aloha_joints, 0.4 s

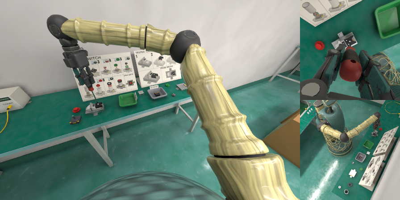R joints 113 0 92 82 -67 -95 -70, 642 280 219, -1 0 -100, -46 -89 0, 31. Torso joints 440. Head -6 41. Camera 134 -9 497, 75 -8 -66, -10 -99 0
[1.974, 0.006, 1.603, 1.423, -1.169, -1.662, -1.223, 0.27, 0.440, -0.105, 0.717]

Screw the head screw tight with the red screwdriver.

[1.909, 0.000, 1.684, 1.424, -1.248, -1.736, -2.029, 0.00, 0.440, -0.102, 0.716]
